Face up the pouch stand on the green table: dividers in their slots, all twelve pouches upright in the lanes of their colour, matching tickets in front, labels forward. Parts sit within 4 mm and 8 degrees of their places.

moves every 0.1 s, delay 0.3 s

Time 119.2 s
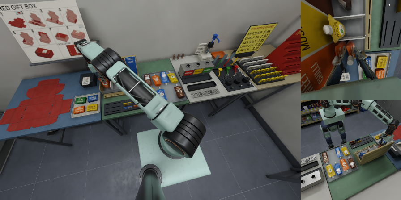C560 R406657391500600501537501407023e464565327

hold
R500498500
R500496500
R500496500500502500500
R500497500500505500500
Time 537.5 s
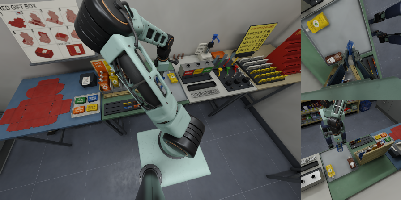C560 R518640377500600500509500400010e478526313

R448499516501496501500
R448500516500496501500
R451500516500496501500
R458500514501497501500
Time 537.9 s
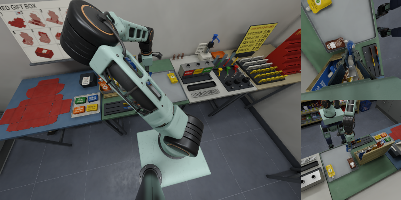C560 R494637384500600500515500401010e470530308

R468499510501498501500
R477499507
R487500504
R494500502
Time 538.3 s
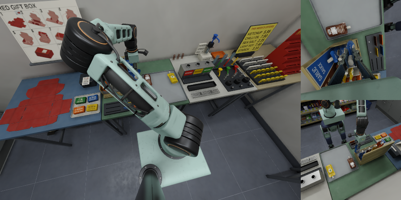C560 R474637391500600500520500402010e465536308

R498499501
hold
hold
hold
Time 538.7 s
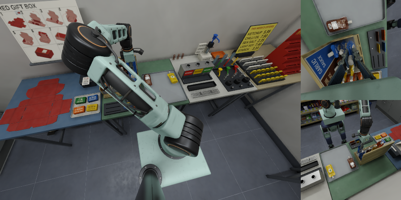C560 R469637392500600501521501402010e464539308

hold
R500499500500499500500
hold
hold
hold
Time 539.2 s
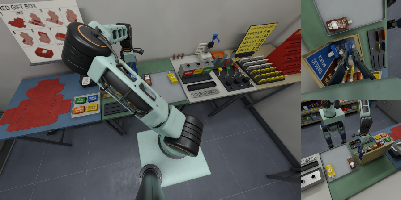C560 R469637392500600501521501402010e464539308

hold
hold
hold
hold
hold
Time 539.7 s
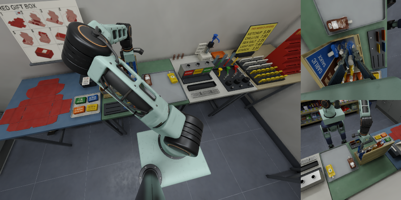C560 R469637392500600501521501402010e464539309

hold
hold
hold
hold
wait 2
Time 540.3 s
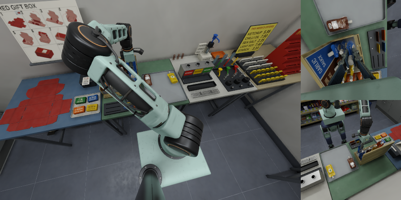C560 R469637392500600501521501402010e464539309

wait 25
R501508500
R501517501
R501528501
R500533501
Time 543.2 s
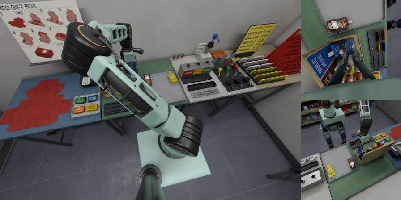C560 R469637392500600501521501402010e464539309

R499531500
R500524500
R500515499
R500508500501500500514
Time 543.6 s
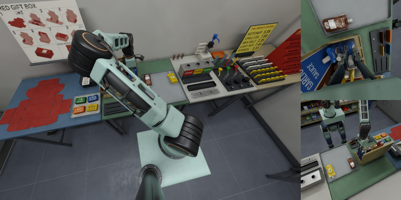C560 R469650393500600500521500402010e462544311

R500503500
hold
hold
R501500500
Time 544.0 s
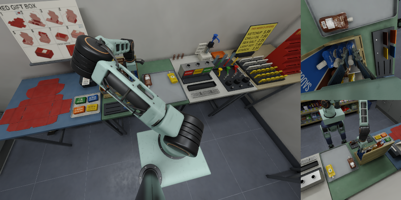C560 R469656393500600501521501402015e461548313

R506501501
R512501502
R516500503
R517497504
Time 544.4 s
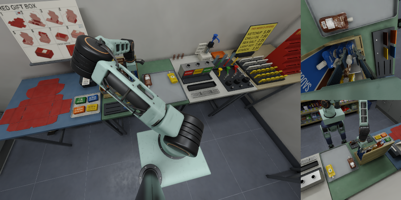C560 R470656393500600501521501402024e461547313

R511485503
R504471501
R500461499
R500458499499500500517
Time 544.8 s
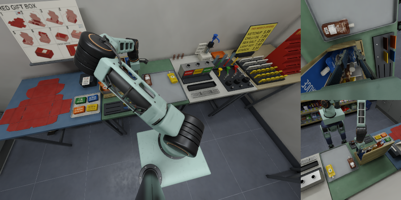C560 R476655394500600501521501402024e463547315

R504463501
R507473502500500500530
R508484502
R506490501
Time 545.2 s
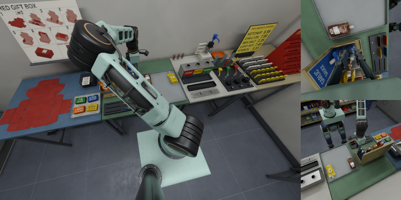C560 R477639394499600501521501402024e466539312

R504495501
R502498501
R501500500
hold
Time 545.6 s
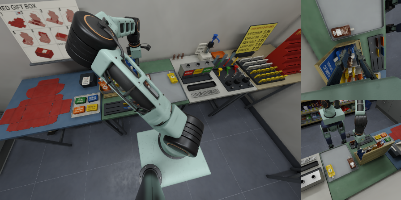C560 R480632395499600501521501402027e468535311

hold
hold
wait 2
R510504505499494500503
R522510511499486500506
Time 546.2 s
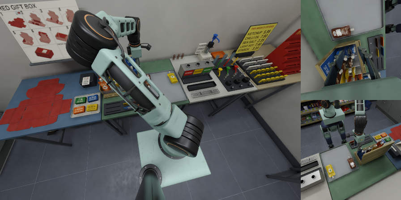C560 R480631395499600501521501402054e468535311

R539517519498476501500
R550522525497468501505
R556524528497465502500
R558525528497463502504
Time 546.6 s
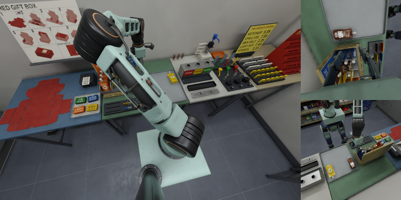C560 R487635398499600500536500407060e471535315

R557525527498463501500
R557525527498463501504
R558525528498463502500
R557525528498464502504
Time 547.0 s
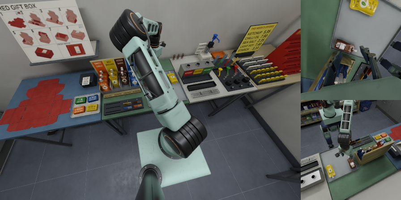C560 R511645410498600493579497438069e486542334

R557525527498464501500
R552523525498467501500
R539517519499475501500
R525511513500484500500
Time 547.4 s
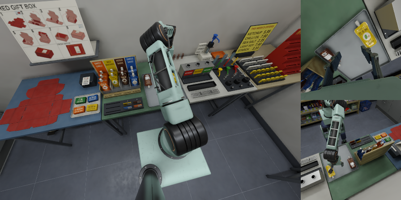C560 R537657422500599487600499490078e506556351

R512505507500491500500
R505502503500496500500
R502501502
hold
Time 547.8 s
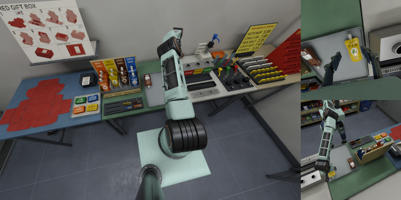C560 R552663429503599485597501524078e524571358

hold
hold
R501505496499500500500
R502513491498500499500
R503522487496500499500
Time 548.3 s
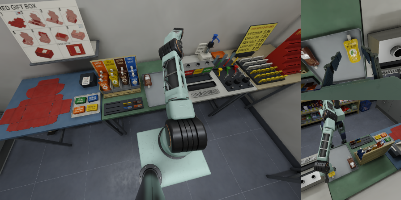C560 R553664430503599485597501526078e526574358

R503528486495500499500
R503529491497500499500
R501525497499500499500
R500519500
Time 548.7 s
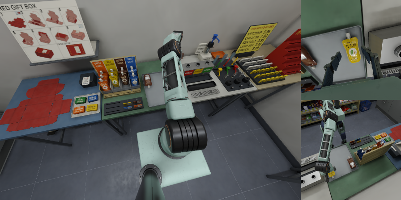C560 R554669427504598482597501526078e525575359

R500514502
R500509503
R500504502500500500480
R500502501
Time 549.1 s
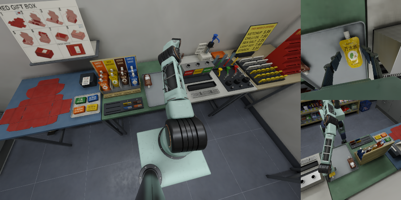C560 R555680424505598479597500526078e526583359

hold
hold
hold
hold
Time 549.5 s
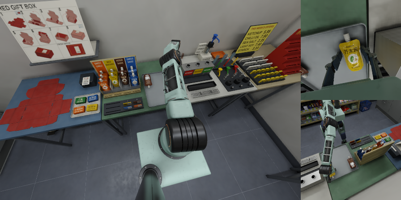C560 R554683425505598479597500526067e528587359

R500500500500500500490
R500499500500500500490
R500498500500500500490
R500498500500500500490
R500498500500500500490
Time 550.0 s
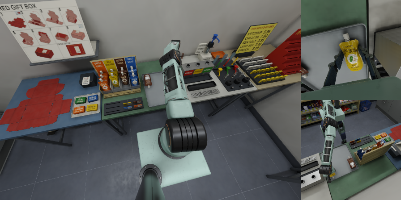C560 R554683425505598479597500526055e528587359

R500498500500500500492
R500499500501500500500
R500498499504500501500
R500495498508500502500
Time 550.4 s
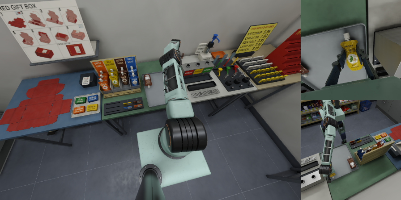C560 R554682425505598479597500526038e528586359

R500491497513500504500
R501489495517500505500
R502486492520500505500
R502485489522500506500
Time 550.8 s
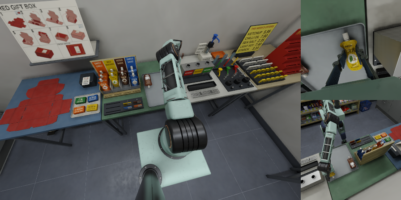C560 R554681424503599488597501526037e523578359

R503485487523500506500
R505488487521500506500
R505490488519500505500e562461476
R505491489515500504500e563475477
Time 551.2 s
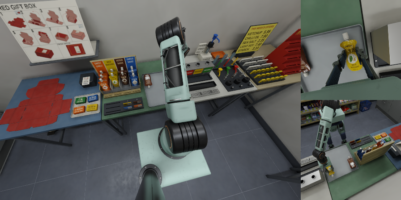C560 R555675421494598520596501527037e521552352

R502493490511499503500e550487481
R500495491510499503500e532494487
R500496491511499504500e512497494
R501494488516499505500
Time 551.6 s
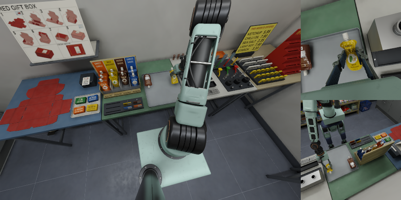C560 R556670416487588546597500526037e545535342

R504493486522499506500
R507493484525500506500e508520511
R507496483525501507500e508532518
R505498483524500507500e509544523
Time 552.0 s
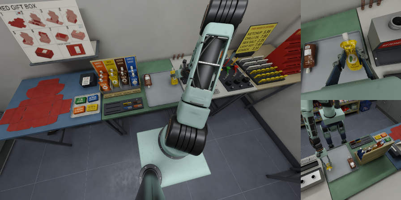C560 R556668411481575563596501527037e552533339

R504500482524500507500e504558527
R504502483523500506500e499565526
R502503486521499505500e497564521
R501503491514499504500e499545512
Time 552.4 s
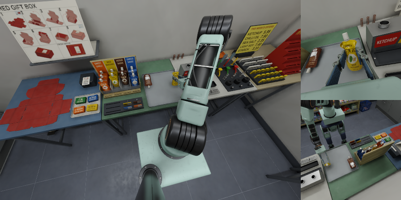C560 R560666404477545586597500526037e556546346

R500503494508500503500e499527506
Re500511502
hold
hold
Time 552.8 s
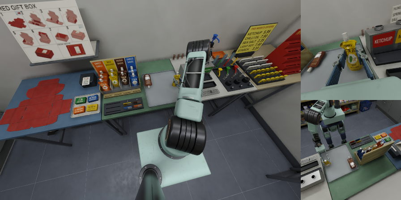C560 R561667398474521594596500526037e555570354

hold
hold
hold
hold
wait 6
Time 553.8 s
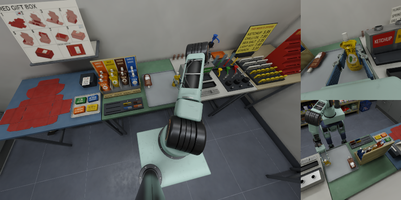C560 R561668398474519595597500526037e555573355

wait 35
R500501500
R500502500500500500503
hold
R500501500500500500505
hold
R500501500500500500504
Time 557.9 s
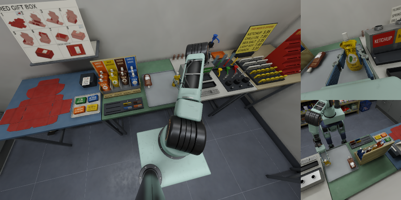C560 R561668398474519595597500526040e555573355

hold
R500501500500500500504
hold
R500502500500500500505
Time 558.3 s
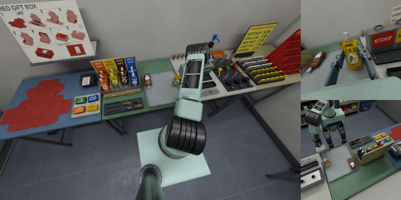C560 R561668398474519595597500526049e555574355

R500502500
R500502500500500500505
R500502500
R500503500500500500512
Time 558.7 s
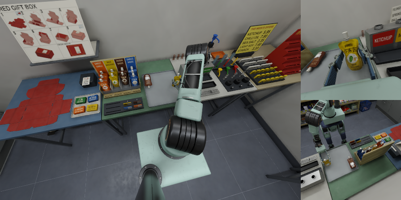C560 R561669398474519595597500526058e555574355

hold
R500501500
hold
R500500500500500500511
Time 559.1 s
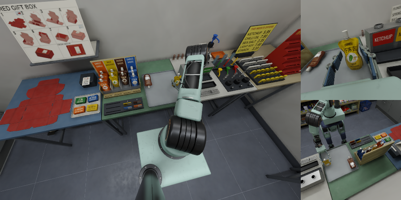C560 R561670398474519595597500526074e555575355

R500500500
hold
hold
R500499500498500499500
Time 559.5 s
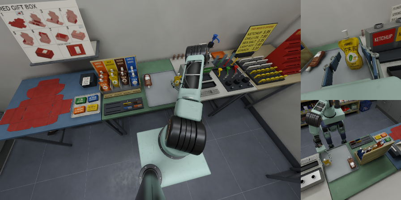C560 R561670398474519595597500526085e555575355

R500492500490500497500
R499483501481499495500e462446497
R498474501472499493500e429430491
R498469500467500491500e421422476
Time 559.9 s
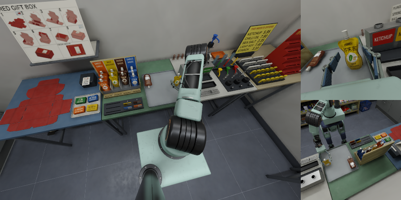C560 R561670398475522594597500526086e555575355

R499467501466503493500e436421461
R501471499468507496500e459436457
R502474501470510498500e476449459
R502478503474514500500e487466469
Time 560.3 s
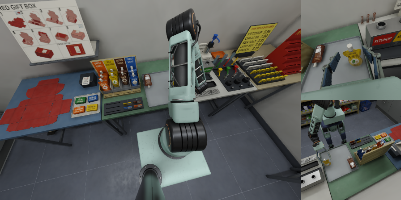C560 R560658398478561576596501527086e530546350

R503482504479516501500e486484483
R501485504481517503488e479501496
R499488503481525505500e468514505
R499491501483533505476e466522510
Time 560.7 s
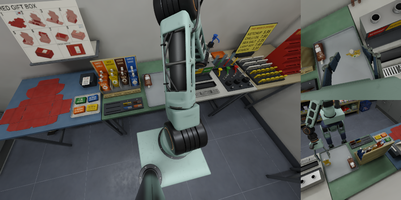C560 R561648399488588547599509508086e518524334

R499493502484540505500
R499496502486545505480
R499497502488548505500
R499496501488547504485
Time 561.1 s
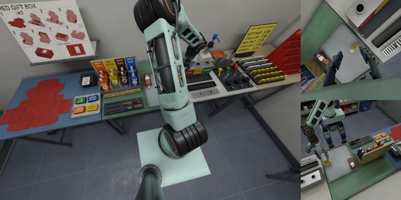C560 R561642399496597524592512464060e506528334

R500497501490539503500
R500499501493527502500
R500499500496516502500
R500499500499508501500
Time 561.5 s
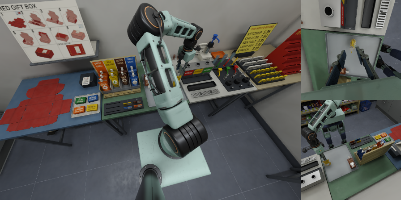C560 R561640400501600505546504412039e498540340

R500500500500503501500
hold
hold
hold
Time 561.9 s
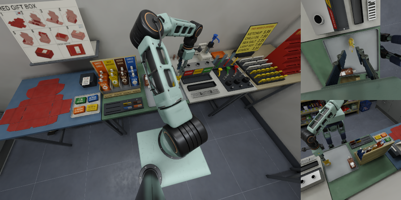C560 R561640400500600499526499404039e499545343

R500501500
R500505500500501500500
R501510499500502500500
R501519499500503500500
R500528500
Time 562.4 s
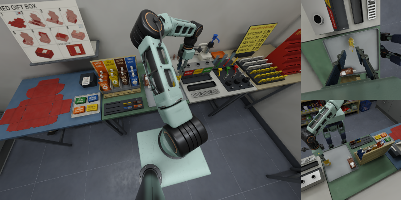C560 R561640400499600499526500403039e499545344

R500534500500501500500
R500533500e498519508
R500529500e498517506
R500524500
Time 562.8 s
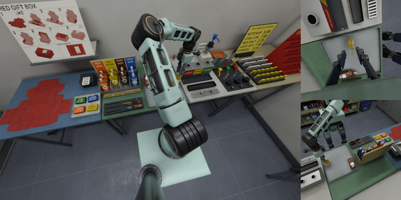C560 R561648400499600499523499403039e499549346

R500515500
R500507500500500500470
hold
hold
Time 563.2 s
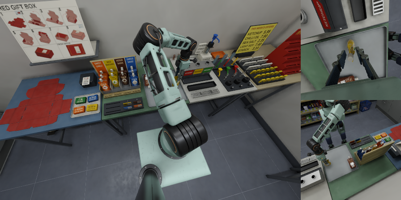C560 R561661400499600499522499403039e500556349

hold
hold
hold
hold
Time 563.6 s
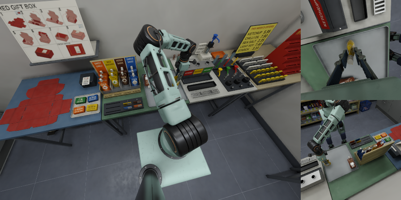C560 R561663400499600499522499403021e500557349

R500496500
R500491500
R500482500
R498474499
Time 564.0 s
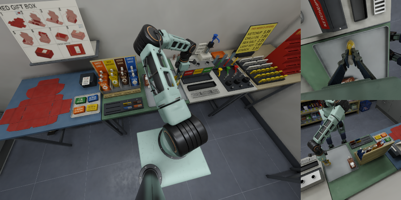C560 R561663400499600499522499403010e500557349

R488469496
R475469494
R460475490500500499500
R447481487
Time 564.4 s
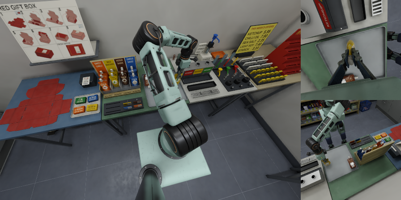C560 R560656400499600499522499403010e499553347

R440484485500500500500e460486466
R441485485e463489465
R442486485
R441487485
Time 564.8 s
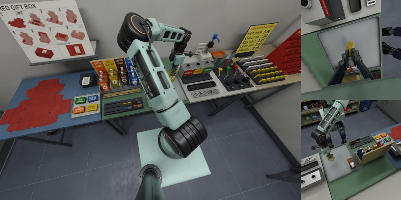C560 R544645396500600500522500403010e487544336

R444491485
R445495486
R445498486500501501500
R445499487
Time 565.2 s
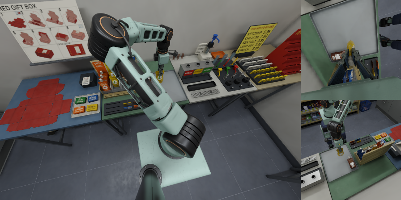C560 R518639389500600500522500402010e472539320

R445500488e481506472
R446500488
R446500488
R446499489
